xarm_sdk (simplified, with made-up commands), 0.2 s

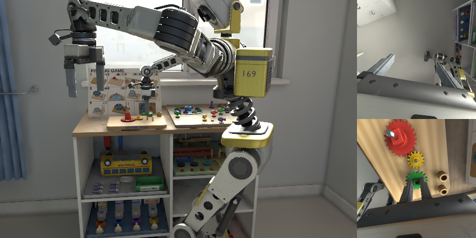R 515 -275 830, 0 0 -100, 43 -90 0, 19. L 309 466 1061, 0 0 -100, 0 -100 0, 110. Base. Camera -246 1175 1197, 36 -90 -24, -93 -37 1
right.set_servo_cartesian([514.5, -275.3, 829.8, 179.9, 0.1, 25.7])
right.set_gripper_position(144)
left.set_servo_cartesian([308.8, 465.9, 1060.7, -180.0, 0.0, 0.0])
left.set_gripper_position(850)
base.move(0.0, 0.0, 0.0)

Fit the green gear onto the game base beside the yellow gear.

right.set_servo_cartesian([513.9, -276.1, 824.8, 179.9, 0.1, 25.7])
right.set_gripper_position(3)
left.set_servo_cartesian([308.7, 465.9, 1060.7, -180.0, 0.0, 0.0])
base.move(-0.2, 0.0, 0.0)
